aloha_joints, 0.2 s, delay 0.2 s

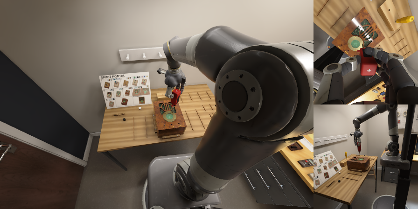R joints -18 0 -14 113 -29 75 28, 493 -1 339, 7 -12 -99, 75 -65 13, 35, tips 0 -24 173, 30 5 171, 0 34 179, -30 32 179. Torso joints 858. Base. Head -5 50. Camera 15 150 823, 63 -6 -77, -9 -100 0
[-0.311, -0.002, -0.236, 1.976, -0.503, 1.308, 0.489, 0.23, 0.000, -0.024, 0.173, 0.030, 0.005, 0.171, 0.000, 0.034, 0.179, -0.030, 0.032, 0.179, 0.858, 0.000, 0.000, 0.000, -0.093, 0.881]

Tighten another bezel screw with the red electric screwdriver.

[-0.310, 0.007, -0.238, 1.989, -0.491, 1.289, 0.494, 0.13, 0.000, 0.009, 0.158, 0.030, 0.005, 0.171, 0.000, 0.004, 0.169, -0.030, 0.003, 0.170, 0.858, 0.000, 0.000, 0.000, -0.094, 0.881]
